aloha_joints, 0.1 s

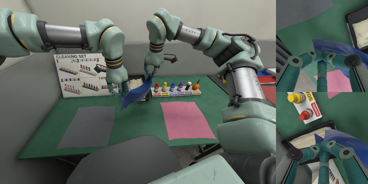R joints 109 43 -86 103 -128 127 83, 508 -233 220, 17 -6 -98, -37 92 -12, 0, tips 0 -5 146, 8 0 147, -2 7 145. L joints 119 8 -101 95 -92 97 46, 433 -40 197, 1 -2 -100, 99 -13 1, 0, tips 0 7 144, 5 -2 145, -10 -5 144. Torso joints 266. Base. Head -17 43. Camera 105 -26 506, 70 -22 -69, -30 -96 0
[2.073, 0.135, -1.762, 1.661, -1.600, 1.686, 0.804, 0.00, 0.000, 0.007, 0.144, 0.005, -0.002, 0.145, -0.010, -0.005, 0.144, 1.895, 0.746, -1.500, 1.793, -2.237, 2.208, 1.446, 0.00, 0.000, -0.005, 0.146, 0.008, 0.000, 0.147, -0.002, 0.007, 0.145, 0.266, 0.000, 0.000, 0.000, -0.300, 0.750]

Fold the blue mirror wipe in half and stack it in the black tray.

[2.085, 0.143, -1.774, 1.714, -1.605, 1.693, 0.709, 0.00, 0.000, 0.000, 0.141, -0.008, 0.005, 0.137, 0.002, 0.001, 0.137, 1.889, 0.769, -1.466, 1.877, -2.213, 2.280, 1.603, 0.26, 0.000, 0.020, 0.129, -0.027, -0.015, 0.117, 0.025, -0.014, 0.119, 0.266, 0.000, 0.000, 0.000, -0.302, 0.750]
